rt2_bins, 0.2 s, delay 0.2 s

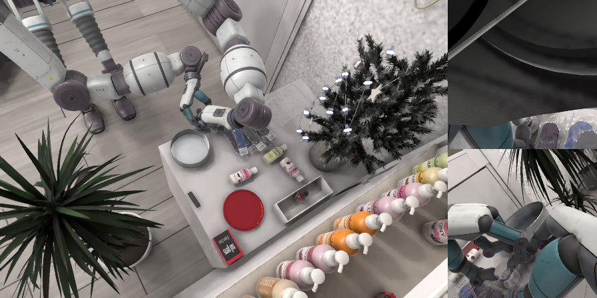R 651 304 15, 90 23 -38, 25 -97 1, 25, tips 22 27 153, 22 89 155, 9 54 93. L 688 308 17, 0 0 -100, 79 61 1, 11, tips 25 -35 133, 27 -78 135, 9 -56 79. Camera 1056 7 932, -28 29 -91, 52 85 11

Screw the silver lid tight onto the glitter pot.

0 135 131 130 133 130 128 209 128 130 128 128 126 128 128 128 127 128 128 128 128 128 128 255 127 132 129 127 124 130 128 128 128
